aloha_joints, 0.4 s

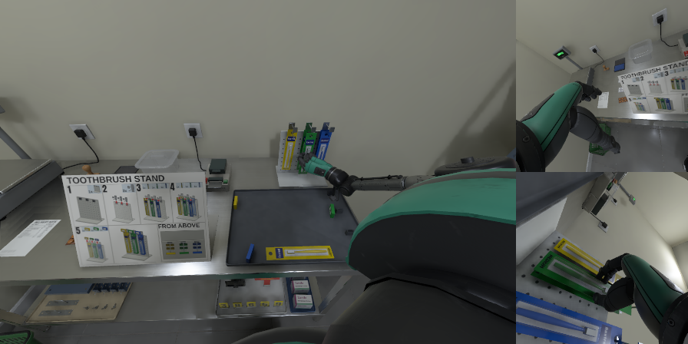R joints 30 77 -73 70 69 50 -71, 517 -578 161, 87 -49 4, 49 87 7, 25, tips 14 28 124, 24 68 126, 7 66 125, -10 42 56, -22 42 51. L joints 78 58 -34 107 69 -107 34, 459 292 485, 0 1 -100, -100 0 0, 96, tips 15 12 123, 21 -106 124, 4 -106 125, -13 -107 122, -28 -104 102. Torso joints 431. Base. Head -31 39. Camera 75 -45 602, 66 -41 -63, -52 -85 0
[1.362, 1.009, -0.601, 1.865, 1.210, -1.864, 0.588, 1.00, 0.015, 0.012, 0.123, 0.021, -0.106, 0.124, 0.004, -0.106, 0.125, -0.013, -0.107, 0.122, -0.028, -0.104, 0.102, 0.531, 1.351, -1.271, 1.224, 1.212, 0.875, -1.238, 0.26, 0.014, 0.028, 0.124, 0.024, 0.068, 0.126, 0.007, 0.066, 0.125, -0.010, 0.042, 0.056, -0.022, 0.042, 0.051, 0.431, 0.000, 0.000, 0.000, -0.548, 0.680]

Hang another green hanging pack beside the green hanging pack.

[1.362, 1.009, -0.600, 1.866, 1.210, -1.864, 0.588, 1.00, 0.015, 0.012, 0.123, 0.021, -0.106, 0.124, 0.004, -0.106, 0.125, -0.013, -0.107, 0.122, -0.028, -0.104, 0.102, 0.567, 1.291, -1.270, 1.119, 1.141, 0.865, -1.168, 0.10, 0.016, 0.042, 0.120, 0.023, 0.061, 0.124, 0.006, 0.061, 0.123, -0.010, 0.042, 0.056, -0.021, 0.041, 0.051, 0.431, 0.000, 0.000, 0.000, -0.548, 0.680]
